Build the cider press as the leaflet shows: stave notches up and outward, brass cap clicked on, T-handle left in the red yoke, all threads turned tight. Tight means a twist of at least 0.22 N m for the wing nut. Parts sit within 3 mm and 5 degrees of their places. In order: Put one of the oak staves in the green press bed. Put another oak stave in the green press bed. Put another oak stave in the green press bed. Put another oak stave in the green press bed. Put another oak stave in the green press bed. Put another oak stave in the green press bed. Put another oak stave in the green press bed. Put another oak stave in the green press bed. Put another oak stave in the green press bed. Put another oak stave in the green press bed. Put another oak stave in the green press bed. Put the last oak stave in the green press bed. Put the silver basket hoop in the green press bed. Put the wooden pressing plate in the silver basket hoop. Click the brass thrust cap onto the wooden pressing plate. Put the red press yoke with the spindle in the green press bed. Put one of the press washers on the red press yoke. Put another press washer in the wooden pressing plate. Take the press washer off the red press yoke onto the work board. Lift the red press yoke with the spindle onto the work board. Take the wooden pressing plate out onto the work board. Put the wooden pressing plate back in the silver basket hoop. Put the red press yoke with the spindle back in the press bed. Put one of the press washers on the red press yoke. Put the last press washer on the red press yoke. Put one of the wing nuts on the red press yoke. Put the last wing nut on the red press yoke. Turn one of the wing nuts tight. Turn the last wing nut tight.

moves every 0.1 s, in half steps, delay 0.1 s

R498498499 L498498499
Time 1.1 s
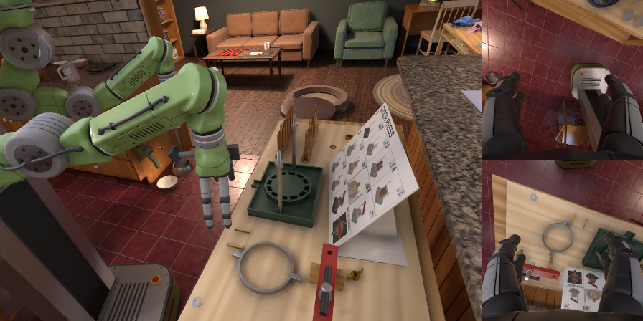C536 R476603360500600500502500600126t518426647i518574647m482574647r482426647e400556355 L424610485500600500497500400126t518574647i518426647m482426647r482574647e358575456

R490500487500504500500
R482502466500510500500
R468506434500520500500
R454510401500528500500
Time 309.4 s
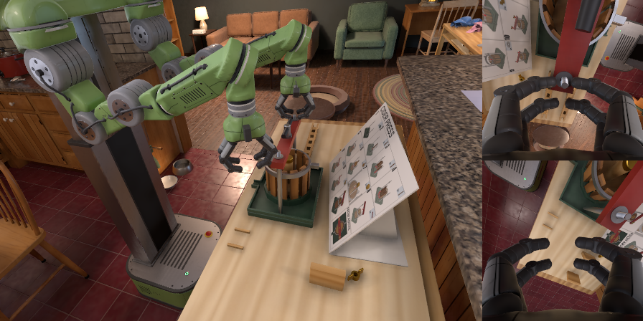C536 R492599382500600500599500517034t518475631i518525631m482524630r482475630e423560408 L533605455501600503401501515018t518519631i518484632m482487631r482512630e465560488

Lt500499500i500502499
Li500501500
L497498501502500501500t500501500i500499500
L497496501t500502500i500498500m500498500r500502500
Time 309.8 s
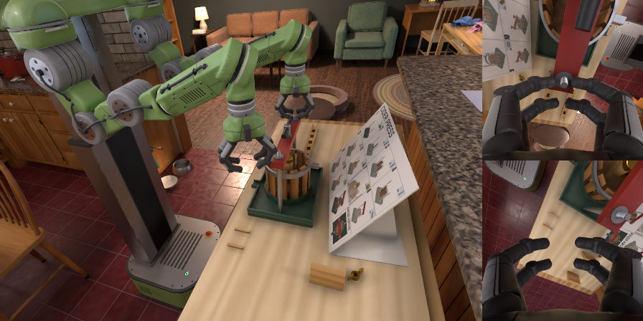C536 R492599382500600500599500517034t518475631i518525631m482524630r482475630e423560408 L532605455501600504401501515018t518519631i518484632m482487631r482512630e465560489

L497492501t500503500i500497500m500497500r500503500
L497474501t500506499i500493499m500490500r500510500
L498454504498502499500i500492499m500489500r500511500
L501446512498518499500e507474503
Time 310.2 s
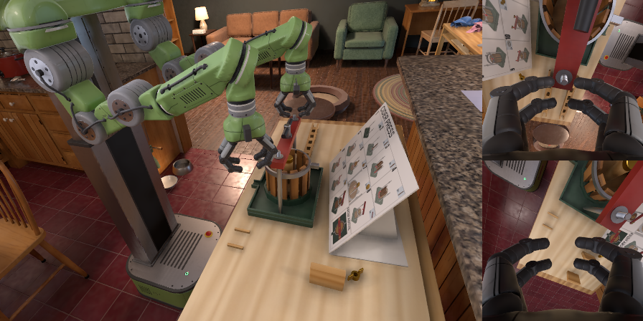C536 R492599382500600500599500517034t518475631i518525631m482524630r482475630e423560408 L533602455501600504401500515028t518524631i518479631m482481631r482518630e466559488

L505456524500538500500r500505501e509486508
L512484542500564500500i500499500
L517510556500586500500t500499500
L520534563499602502500e510534531
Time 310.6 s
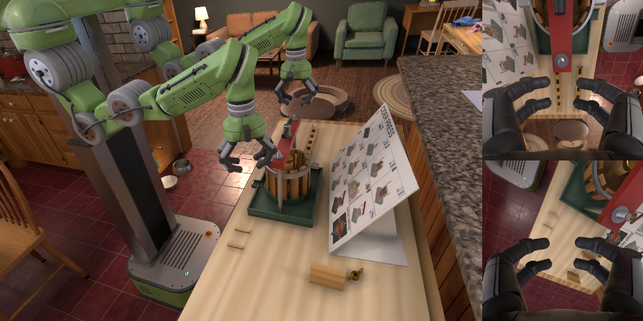C536 R492599382500600500599500517034t518475631i518525631m482524630r482475630e423560408 L535596460502600503412501547035t518526630i518475631m482475631r482525631e467556490

L522542564499608502500e505524533
L520550563499610502500
L516558557502612501500
L513562550502612501500
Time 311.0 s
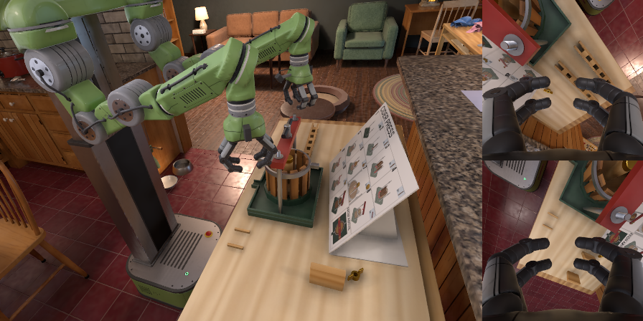C536 R492599383500600500599500517034t518475631i518525631m482524630r482475630e423560408 L539605473502600500468500595034t518525630i518475631m482475631r482525631e468563497

L510564546500612500500
L511564544500610500500
L511568544502610501500
L509568543502610501500
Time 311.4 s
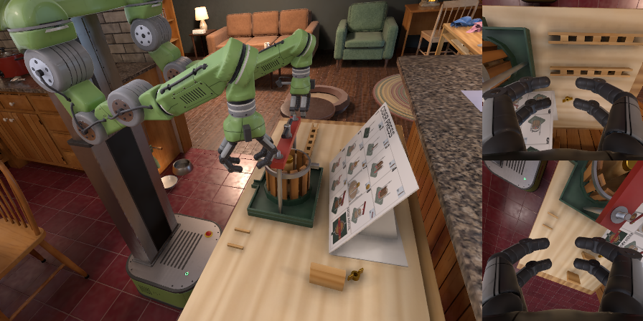C536 R492599382500600500599500517034t518475631i518525631m482524630r482475630e423560408 L543619482500600500544500590034t518525630i518475631m482475631r482525631e470575502

L509566543503612499500
L510566542501610498500
L509560539501604498500
L506548531501582498500
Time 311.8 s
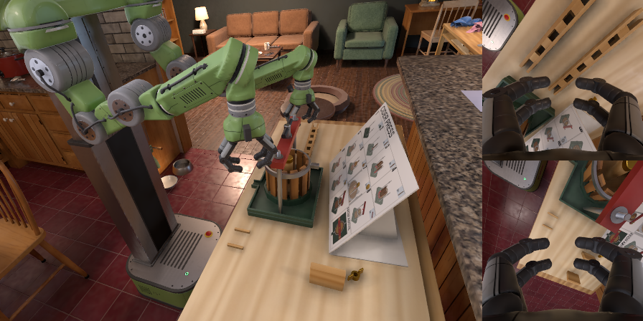C536 R492599383500600500599500517034t518475631i518525631m482524630r482475630e423560408 L545633491499600500594501533034t518525630i518475631m482475631r482525631e471585506

L504532521501556498500
L502516510501530498500
hold
L497496501
